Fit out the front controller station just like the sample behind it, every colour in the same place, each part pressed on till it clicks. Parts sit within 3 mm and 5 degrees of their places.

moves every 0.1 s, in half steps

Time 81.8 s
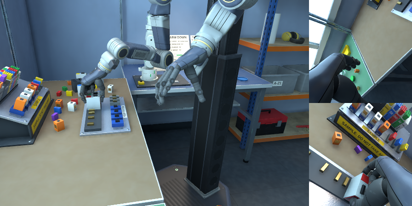C524 R437597470500600500402500478034t514512624i514577625m506545563r490543556l478541551e511568535 L518562392507592462598500519096t515512623i521394624m504394625r487393622l472396602e540557475

Rt500498500i500503500
Rt500497500i500504500
Rt501493500i501509500m500499505r500499504l500499502
Rt501495500i501507500m500498507r500499503l501498505
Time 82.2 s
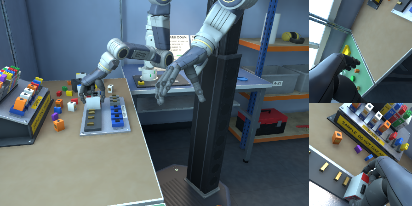C524 R437598470500600500402500478040t514508624i514582625m506544564r490542556l478541552e511568535 L518561392507592462598500519096t515512623i521394624m504394625r487393622l472396602e540557475

R502492500t501498500m500499509r500498507l500499504
R502466500r500499504
R500438504t500501500m500501504l500500502
R492430518t500501500r500500502
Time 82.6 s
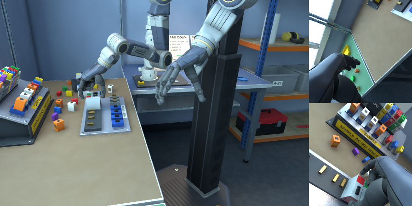C524 R437590471500600500402500478044t515506624i515586625m506543573r490541562l478540556e508568534 L518561392507592462598500519096t515512623i521394624m504394625r487393622l472396602e540556475

R483436538r500499503
R469460567r500500502l500500502
R460486589r500500502
R456498599500502500500m500500501
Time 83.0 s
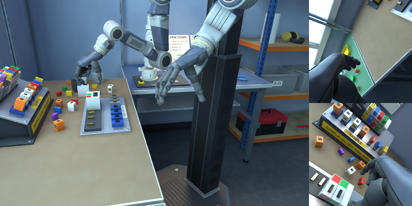C524 R432582481500600500402500478044t515506624i515586625m506544574r490540565l478540558e509568534 L518561392507592462598500519096t515512623i521394624m504394625r487393622l472396602e540556475

R454500599l501500501
R454502597
R454506595
R460514587500502500500l500499501
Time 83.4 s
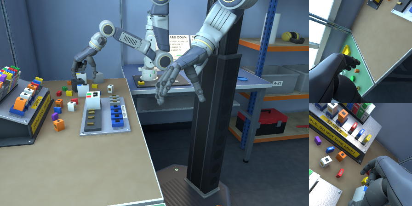C524 R420582506500600500402500479044t515506624i515586625m506544575r490540566l479540559e510568532 L518561392507592462598500519096t515512623i521394624m504394625r487393622l472396602e540556475

R468522575
R479532550
R489538528
R496524512
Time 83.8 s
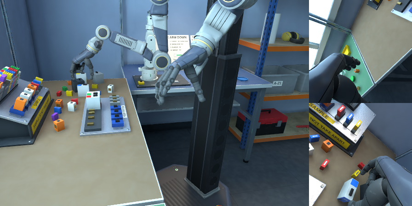C524 R414589518501600499402500479044t515506624i515586625m506544575r490540566l478539560e510568531 L518561393507592462598500519096t515512623i521394624m504394625r487393622l472396602e540556475

R502506502
hold
hold
R502524498
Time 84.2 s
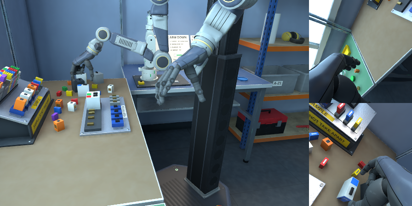C524 R414590518500600500402500480044t515506624i515586625m506544575r490540566l478539560e510568531 L518561392507592462598500519096t515512623i521394624m504394625r487393622l472396602e540556475

R502548498500502502500t500504500i500495500
R504552500t500505500i500494500
R504546500t500505500i500494500
R502526500t500504500i500495500
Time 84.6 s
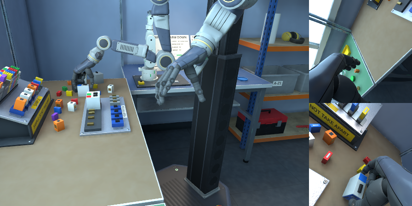C524 R414601518500600500402500480037t515511624i515581625m506544575r490540566l478539560e515567531 L518561393507592462598500519096t515512623i521394624m504394625r487393622l472396602e540556475

Rt500504500i500495500
Ri500495500
R502500500t501505500i501494500m500500499
Rt501520497i502481497m500500497r500500498l501501498
R502494500t503534492i504468491r500500497
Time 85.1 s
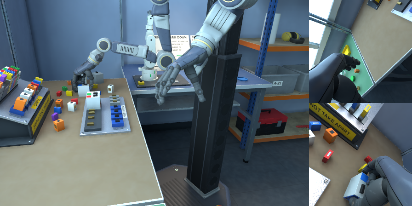C524 R414602518500600500402499480032t515514624i515577625m506544573r490540565l479539559e515567531 L518561393507592462598500519096t515512623i521394624m504394625r487393622l472396602e540556475

R504468500t503537490i505465489m500500497l501501497
R504438494t503538490i505463488m500500497r500500497
R510418480t503538489m500500497r500500497l501500498
R519410464m500500497r500500497l500500498
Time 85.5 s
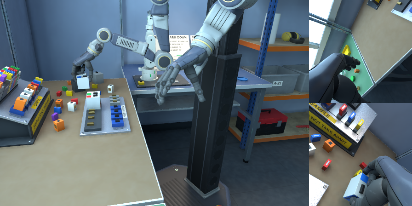C524 R416588515499600500402499480031t515514624i514577625m507544569r490540561l479540556e512568531 L518561393507592462598500519096t515512623i521394624m504394625r487393622l472396602e540556475

R529420443m500500497r500500497l500500498
R536438425
R542462413m500500497r500501497l500501498
R544478407
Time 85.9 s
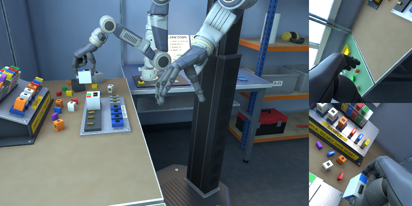C524 R424577497499600500402499481031t515515624i514577625m507544565r490541558l478541553e508568532 L518561392507592462598500519096t515512623i521394624m504394625r487393622l472396602e540556475

R544490403m500500497l500501498
R544496403
R544498403m500501498r500501499l500501498e456500499
R544500405e448498493
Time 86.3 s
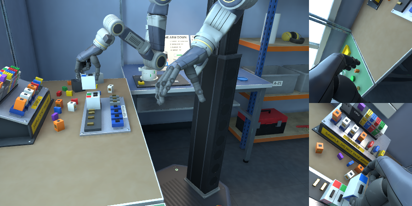C524 R433576476499600500402499481031t515515624i514577625m507545563r490541557l478542551e502568532 L518561392507592462598500519096t515512623i521394624m504394625r487393622l472396602e540557475

R540506417
R538514427t503538489r499501499
R523536458
R508556488
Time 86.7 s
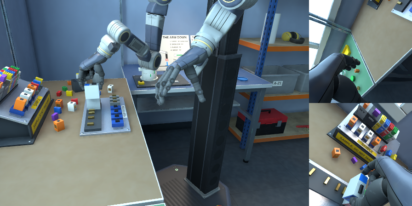C524 R439580463499600500402499481031t515515624i514577625m507545562r490542556l478542551e496567530 L518562392507592462598500519096t515512623i521394624m504394625r487393622l472396602e540557475

R502560500
R500552504
R500536506
R500520508
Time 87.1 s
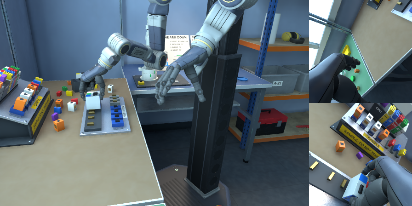C524 R439592463500600500402500480031t515515624i514577625m507545562r490542556l478542551e502568533 L518561393507592462598500519096t515512623i521394624m504394625r487393622l472396602e540557475

R500506506500500500500
R502500502
hold
hold
R500488498500498500500
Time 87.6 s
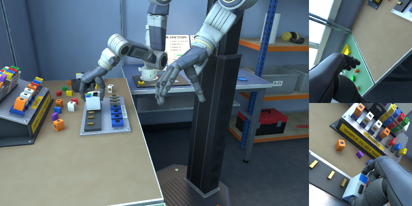C524 R439593464500600500402500480031t515515624i514577625m507545562r490542556l478542551e503568533 L518561392507592462598500519096t515512623i521394624m504394625r487393622l472396602e540557475

R500482498
R500490498500498500500
R502500500
hold
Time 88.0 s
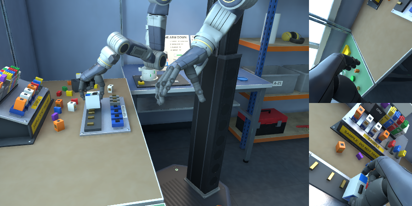C524 R439591463500600500402500479031t515515624i514577625m507545562r490542556l478542551e502568533 L518561392507592462598500519096t515512623i521394624m504394625r487393622l472396602e540557475

hold
R500500500
hold
R502500502t502538489r500501500
R502504504500500502500
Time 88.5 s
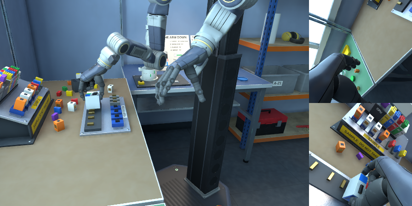C524 R439591463500600500402500479031t515515624i514577625m507545562r490543556l478542551e502568533 L518561392507592462598500519096t515512623i521394624m504394625r487393622l472396602e540557475

R502510506498500504500
R502514504
R502516502
R500522502
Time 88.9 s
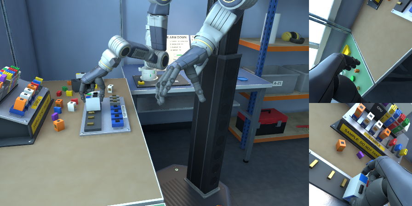C524 R439594464498600499402498479031t514515624i514577625m507545562r490543556l478542551e505568534 L518561392507592462598500519096t515512623i521394624m504394625r487393622l472396602e540557475

R500528502
R502534502
R500536502
R502534502
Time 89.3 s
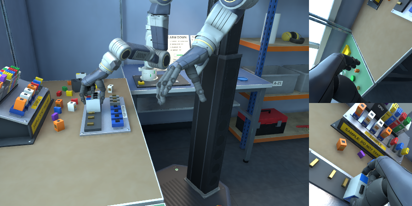C524 R439596464497600498402497479032t513514624i514576625m507545562r490543556l478542551e506568534 L519561393507592462598500519096t515512623i521394624m504394625r487393622l472396602e540556475

hold
hold
R500518502
R500506500t504530494i505472493
